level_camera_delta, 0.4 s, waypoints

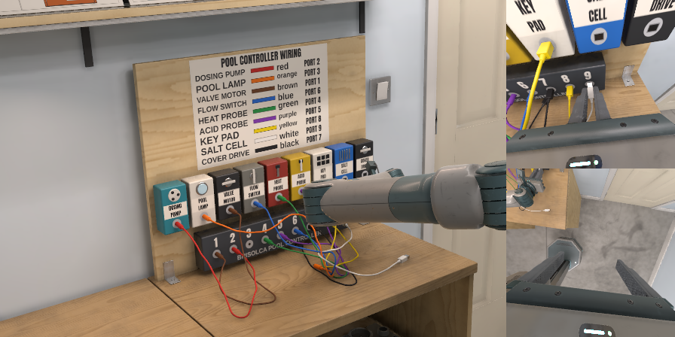R 766 223 1730, 0 100 0, 85 0 53, 128. L 233 721 1846, -42 61 67, 85 0 53, 15. Base. Camera 783, -2 29 96, 100 5 0

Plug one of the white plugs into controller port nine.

R500500501 L499501502500500500514 B500500500
